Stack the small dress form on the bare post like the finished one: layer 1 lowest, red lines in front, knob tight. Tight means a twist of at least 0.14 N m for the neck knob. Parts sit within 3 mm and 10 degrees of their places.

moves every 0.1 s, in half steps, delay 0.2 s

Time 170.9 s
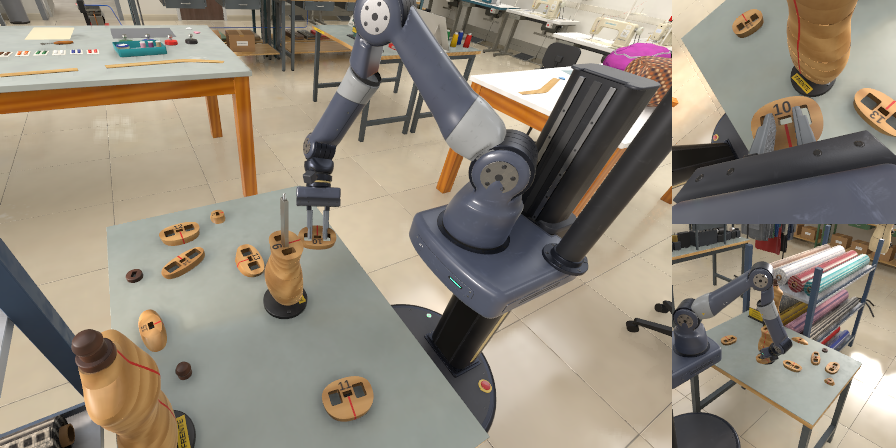C541 R501642408502576435400501498026e528519431

R490410473502536500500
R490410471502536500500
R490414473502536500500
R491416475500536502500
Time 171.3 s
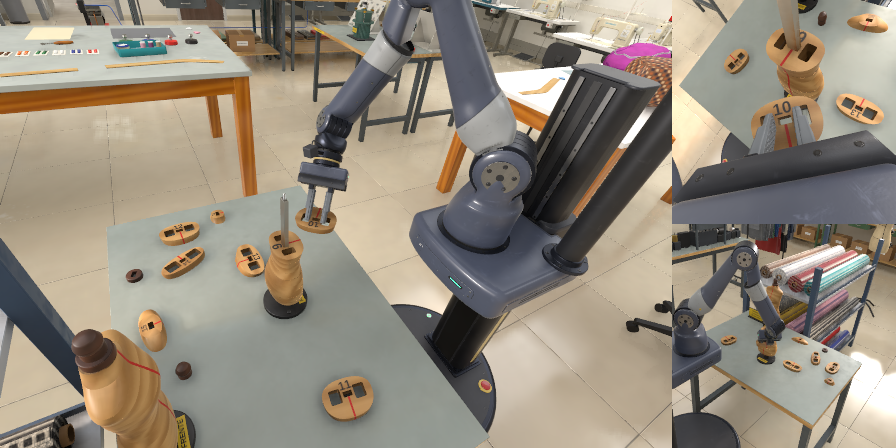C541 R499622402485577439403502526026e542502421

R491414475500536502500
R493414475500536502500
R492416473498536502500
R490420471499536504500
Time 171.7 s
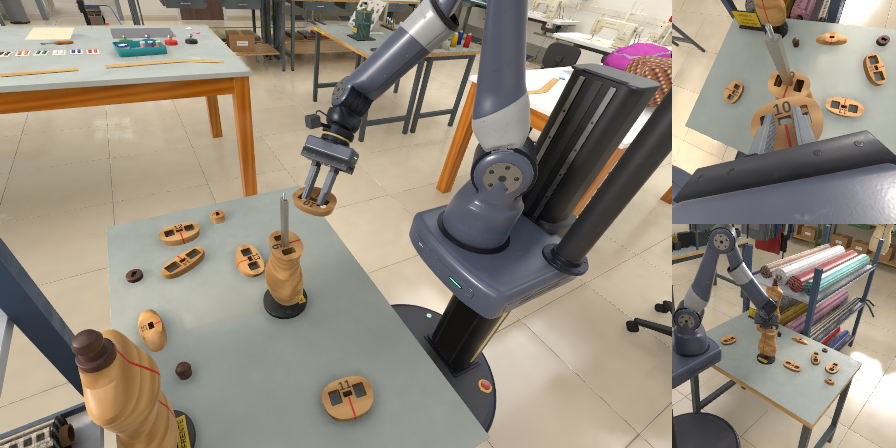C541 R497604396468578446414501551026e561490408

R482430468499536504500
R472442467497536504500
R457460461497536504500
R442480455497534504500
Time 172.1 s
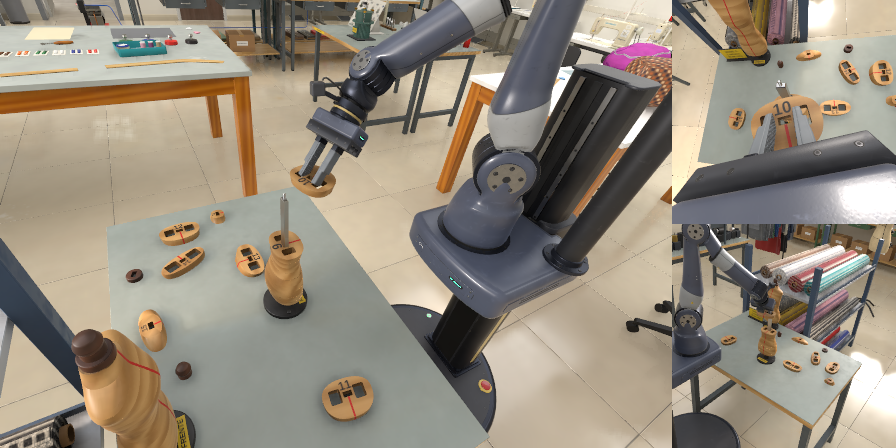C541 R495586390453577457431499573026e582484398

R447502463496526502500
R469526482498514502500
R492530497
R500516500
